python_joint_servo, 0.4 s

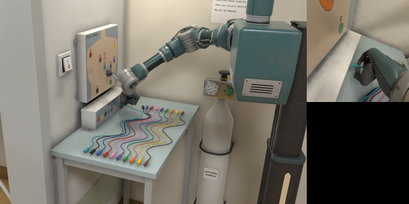R joints 71 57 -105 84 -136 80 -24, 543 -446 32, 31 -9 -95, -26 -97 0, 0, tips 16 36 106, 19 56 108, 7 45 63, -10 43 56, -22 41 51. Torso joints 749. Base. Camera 222 1074 656, 11 -93 -36, -99 -13 4
arm.servo_j([1.242, 0.999, -1.825, 1.460, -2.382, 1.391, -0.427])
arm.gripper.move(0.000)
arm.move_thumb(0.016, 0.036, 0.106)
arm.move_index(0.019, 0.056, 0.108)
arm.move_middle(0.007, 0.045, 0.063)
arm.move_ring(-0.010, 0.043, 0.056)
arm.move_little(-0.022, 0.041, 0.051)
torso.move(0.749)
base.move(0.000, 0.000, 0.000)

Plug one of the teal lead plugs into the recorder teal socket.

arm.servo_j([1.245, 0.978, -1.819, 1.417, -2.385, 1.370, -0.447])
arm.move_thumb(0.022, 0.062, 0.087)
arm.move_index(0.025, 0.031, 0.087)
arm.move_little(-0.021, 0.041, 0.052)
base.move(0.000, 0.000, -0.001)
